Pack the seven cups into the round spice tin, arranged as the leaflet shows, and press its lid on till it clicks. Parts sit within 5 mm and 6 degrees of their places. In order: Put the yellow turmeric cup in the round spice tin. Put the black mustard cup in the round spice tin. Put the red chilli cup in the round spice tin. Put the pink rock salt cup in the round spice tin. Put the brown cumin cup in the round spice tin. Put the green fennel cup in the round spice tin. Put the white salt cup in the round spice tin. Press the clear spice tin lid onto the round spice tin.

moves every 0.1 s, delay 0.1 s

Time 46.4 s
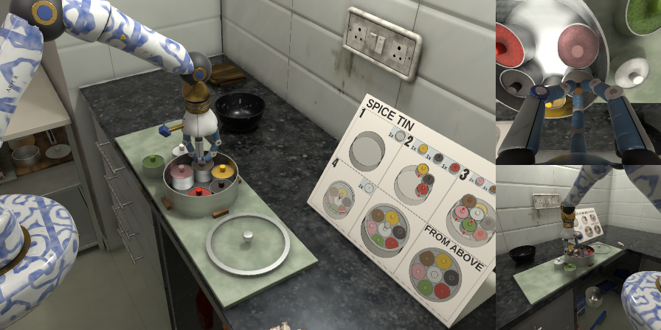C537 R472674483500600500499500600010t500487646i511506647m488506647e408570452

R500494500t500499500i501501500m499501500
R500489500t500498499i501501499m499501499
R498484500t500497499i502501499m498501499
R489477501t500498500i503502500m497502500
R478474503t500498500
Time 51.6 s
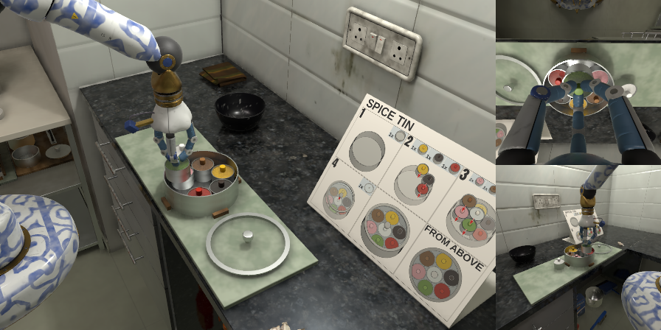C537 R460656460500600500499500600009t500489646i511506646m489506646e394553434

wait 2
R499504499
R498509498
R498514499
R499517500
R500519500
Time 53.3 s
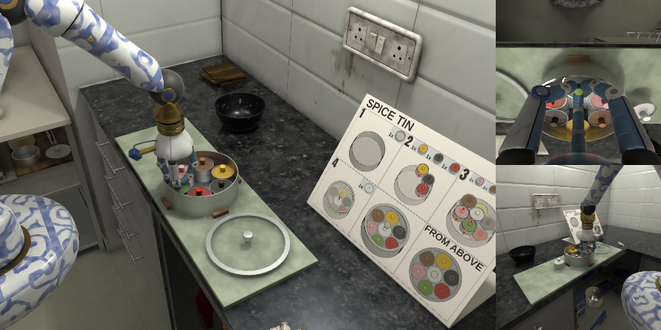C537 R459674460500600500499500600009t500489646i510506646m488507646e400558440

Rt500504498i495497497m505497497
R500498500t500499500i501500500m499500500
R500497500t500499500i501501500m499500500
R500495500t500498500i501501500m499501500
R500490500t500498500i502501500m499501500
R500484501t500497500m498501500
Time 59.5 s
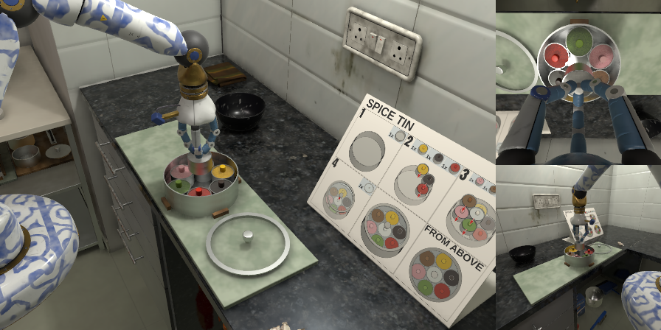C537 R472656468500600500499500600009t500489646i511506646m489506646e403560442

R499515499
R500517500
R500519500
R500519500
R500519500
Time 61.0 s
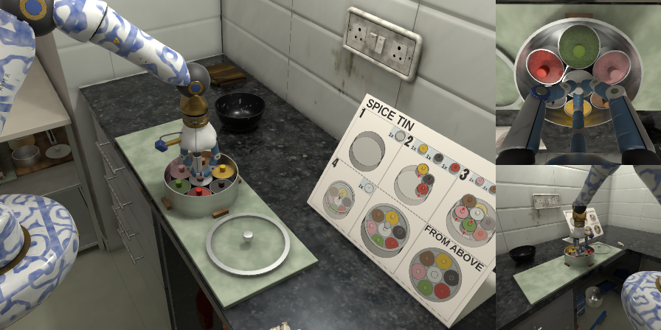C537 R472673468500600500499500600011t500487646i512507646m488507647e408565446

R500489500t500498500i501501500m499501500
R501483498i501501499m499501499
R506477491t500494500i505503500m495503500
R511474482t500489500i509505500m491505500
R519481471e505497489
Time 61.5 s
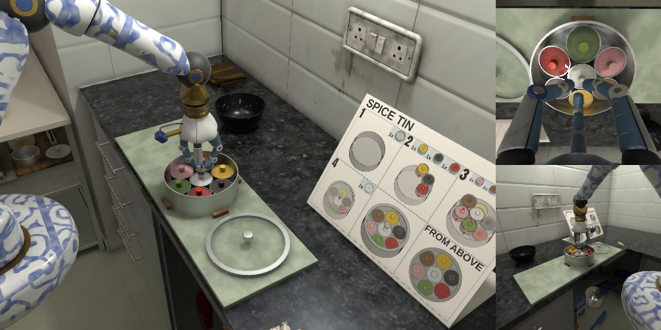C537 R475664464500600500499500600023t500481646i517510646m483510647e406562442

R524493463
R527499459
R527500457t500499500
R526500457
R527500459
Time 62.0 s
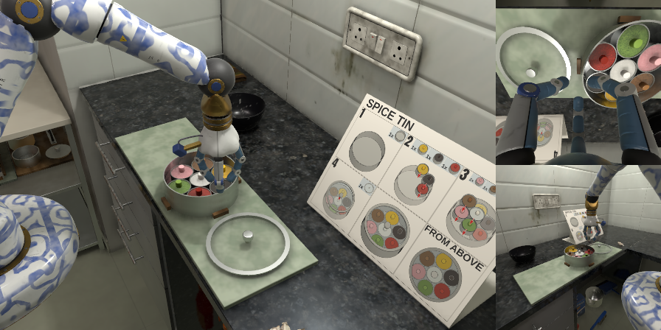C537 R489662443500600501499499600035t500474646i522512646m478513647e416564435

R527500459m499500500
R525502460e520511490
R520509468
R514516477
R508513488
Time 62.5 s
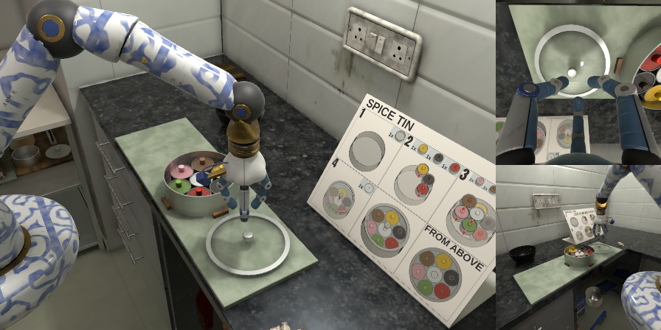C537 R501666425500600501499499600035t500474646i522512646m478513647e426570430

hold
R500500500499500499500
hold
hold
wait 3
R499500500
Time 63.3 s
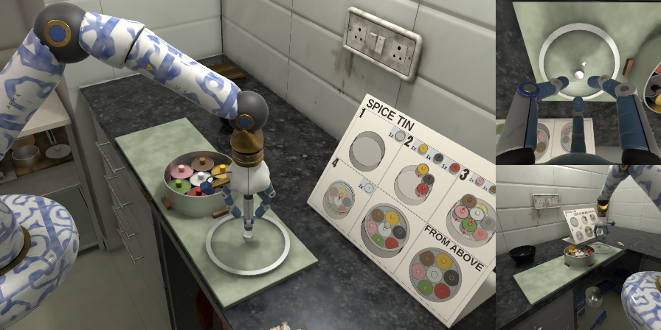C537 R501667424500600500499500600035t500474646i522512646m478513647e427570430

hold
hold
hold
R500511500
R499523500
R500528500
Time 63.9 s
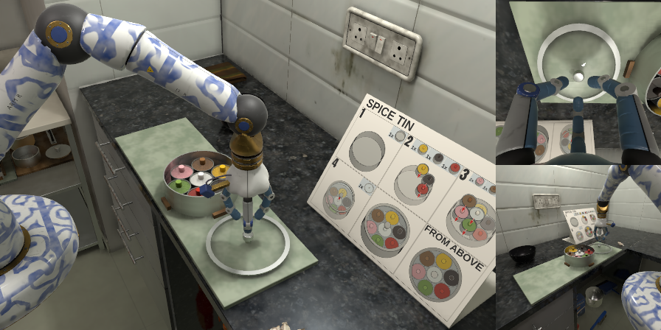C537 R501672424500600500499500600035t500474646i522512646m478513647e429572430

R500526500
R499520500
R500512500
R500505500
hold
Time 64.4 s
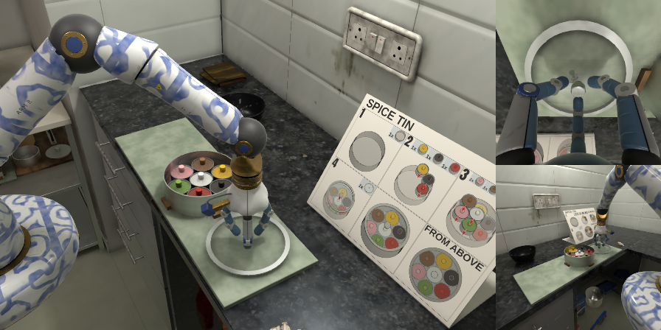C537 R501681424500600500499500600035t500474646i522512646m478513647e432575431

R500500500
hold
Rt500502500i498499500m503499500
Rt500505500i496498500m505498500
Rm505498500
Rt500505500i496498500m505497500
Rt500504500i496498500m505497500
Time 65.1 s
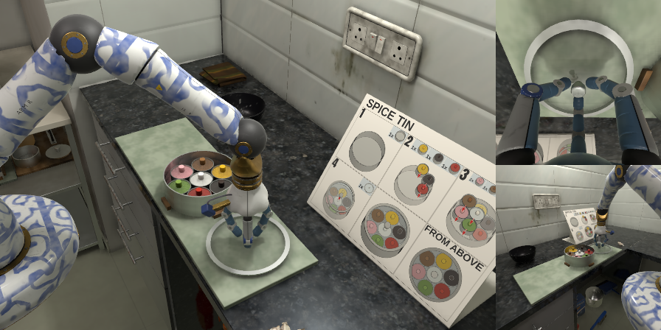C537 R501681424500600500499500600025t500479646i518510646m482510647e432575431

Rt500504500i496498500m505497500
Rt500504500i496498500m500500499
Rt500499500i498499500
Rt500509496i488493494m514492493
Rt500517491i480488487m524486486
R500498500t500519490i478487485m525485484
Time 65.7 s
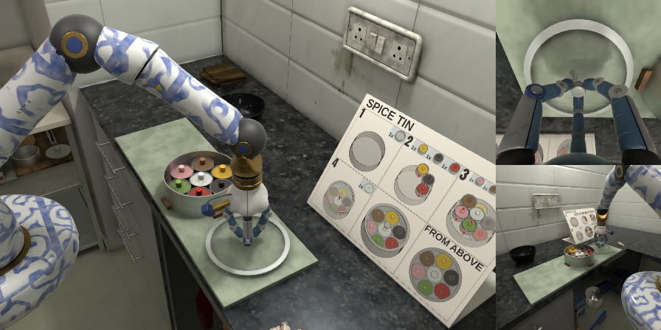C537 R501681424500600500499500600018t500483646i514508646m485509646e432575431

R500490500m523486485
R500479500
R500464500
R498453502e484484499
R491456512t500520489i476487483m525485483
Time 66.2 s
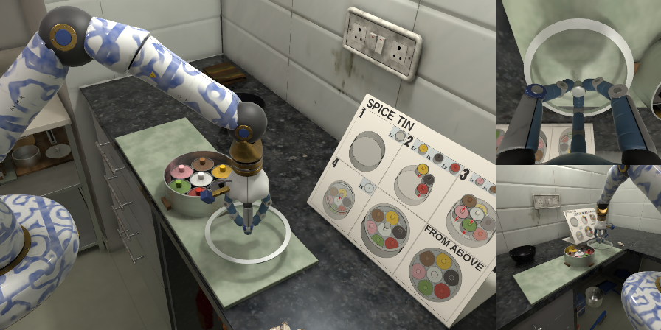C537 R501667424501600500499500600017t500483646i514508646m486508646e427570430

R484465526t500522487i473485480m528483480
R476481537t500525485i471484478m531482477
R471494544
R470499548
R470499549m530481477
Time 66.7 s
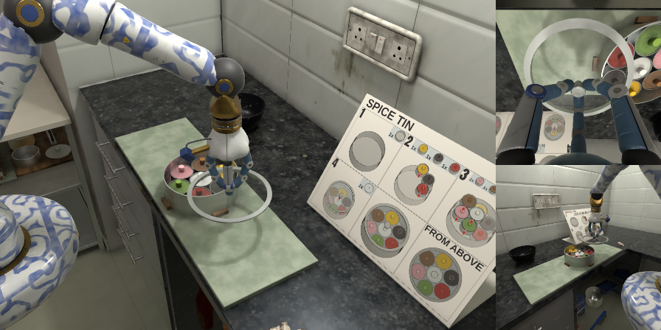C537 R488658443501600500499500600016t500484646i514508646m486509646e413562435

R469499549e478495516
R470501547
R474505541
R479508532
R488506519
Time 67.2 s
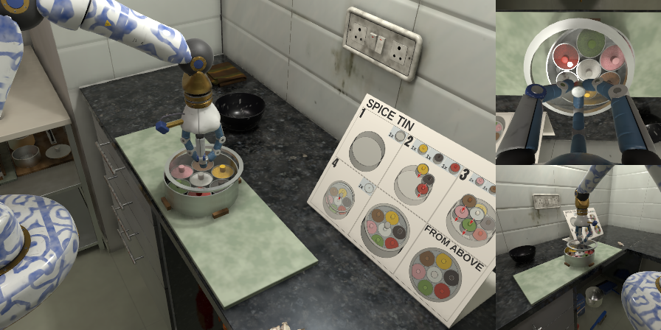C537 R473660466501600499499501600016t500484646i514508646m486508646e404561442

hold
hold
R500499499
hold
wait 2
R500501500
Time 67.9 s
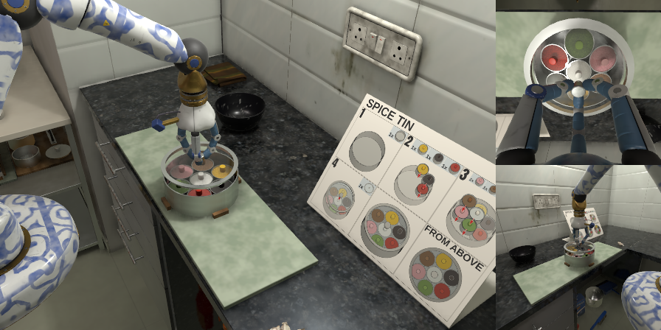C537 R472660468500600500499500600016t500484646i514508646m486508646e404561443

R500503501
R500504501
R501505500
R501505500
R500505500
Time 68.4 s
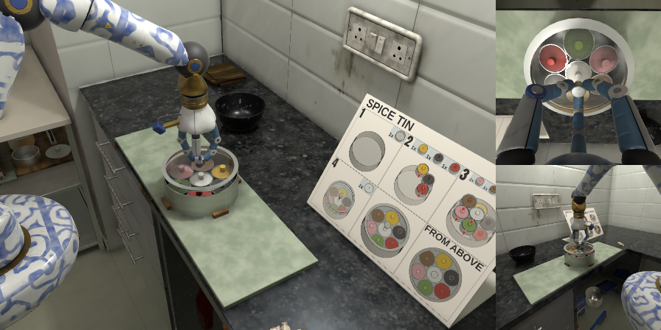C537 R472663468500600499499501600016t500484646i514508646m486508646e405562444

R499505500
R499505500i471484477m529481477
R500505500
R500505500
R500505500
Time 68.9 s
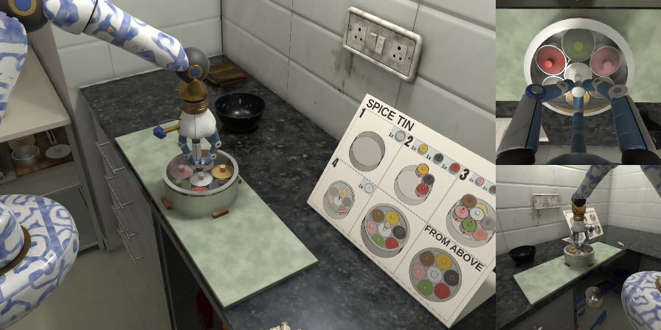C537 R472666468500600499499501600016t500484646i514508645m486508646e406563444

R500505500
R500505500
R500507500
R500509500
R500511500
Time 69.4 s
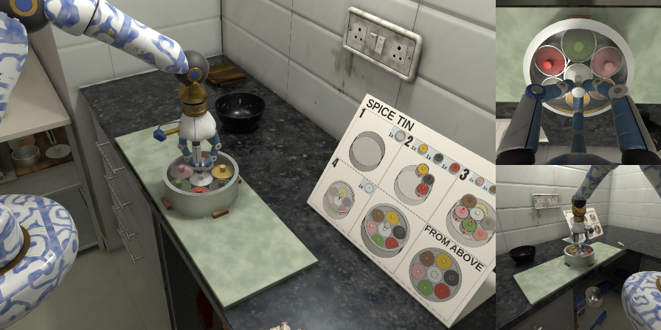C537 R472667468501600500499500600016t500484645i514508645m486508646e406563445

R500511501t500524486m531482477
R501500501500500500500
hold
hold
hold
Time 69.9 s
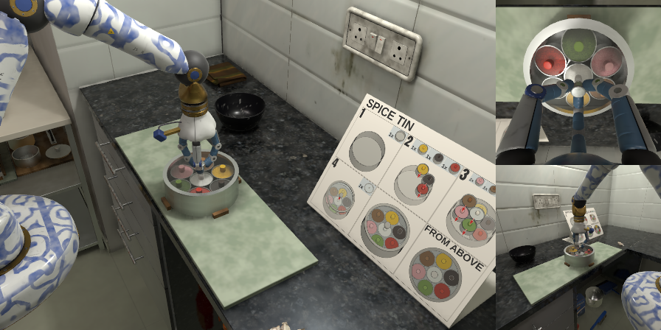C537 R472667468501600500499500600016t500484645i514508645m486508646e406563444

hold
hold
R500499501500500501500
R500498501
hold
R500498500
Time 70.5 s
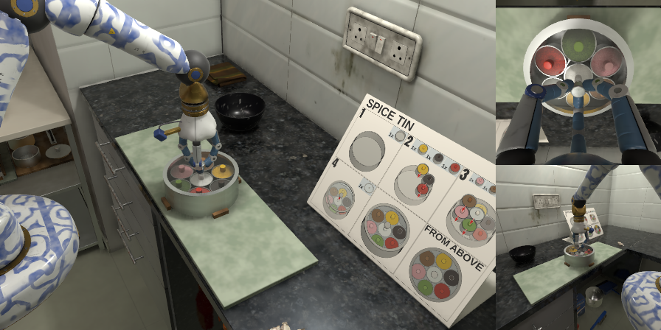C537 R472667468500600500499500600016t500484646i514508645m486508646e406563444

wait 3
Rt500513494i484491491m517490490
R500497501t500500499i499500500m501500500
R500496500t500499500i501500500m499500500
R500494500t500499499i501501499m499501499
R500489500t500499499i501501499m499501499
R499482499t500498500i502501500m498501500
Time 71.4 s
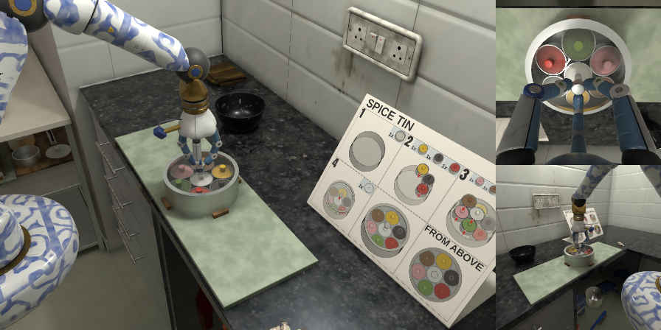C537 R473664468500600500499500600021t500481645i516509645m484509646e405562444

R493469496t500491501i508505501m492505501
R487459492t500486501i513507501m487507501
R481459488t500482501i516509501m484509501
R478467487t500486500i513508500m486508500
R485481491
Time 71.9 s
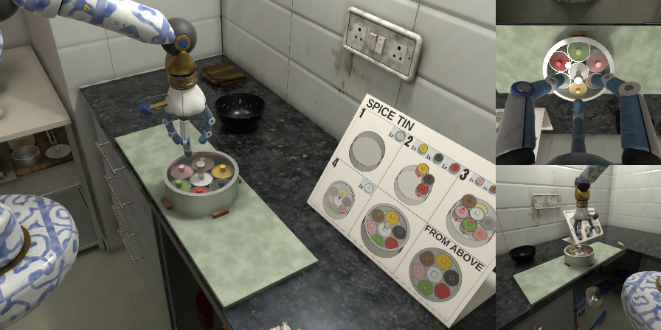C537 R465645464501600500499500600058t500462647i531518647m468518647e395553433

Ri504503500
hold
hold
Ri501500500
hold
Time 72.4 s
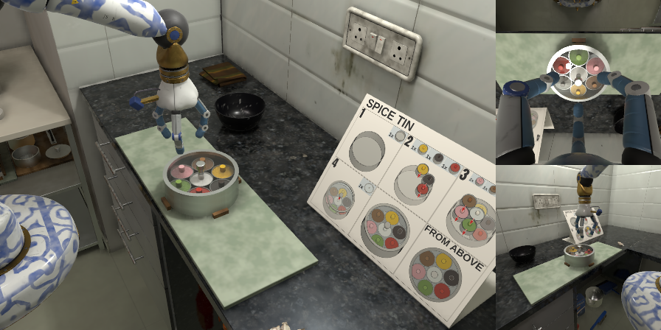C537 R464644463500600500499500600066t500459646i535521646m464521647e394552432

hold
hold
hold
hold
hold
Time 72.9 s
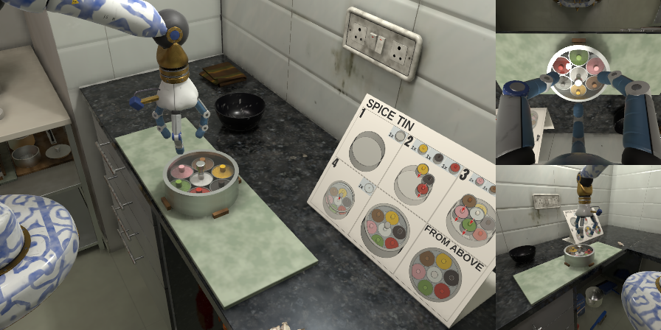C537 R464644463500600500499500600067t500459646i536520646m464521647e394552432

hold
hold
hold
hold
hold
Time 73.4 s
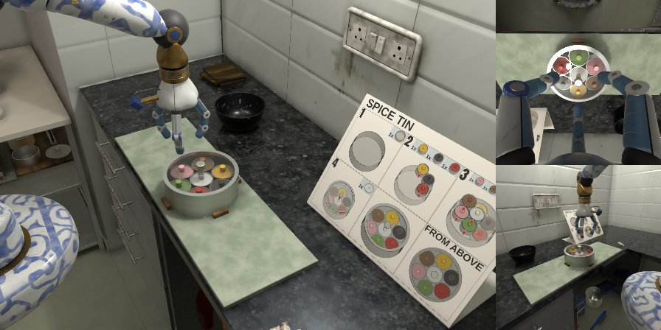C537 R464644463500600500499500600067t500459646i536520646m464521647e394552432

done
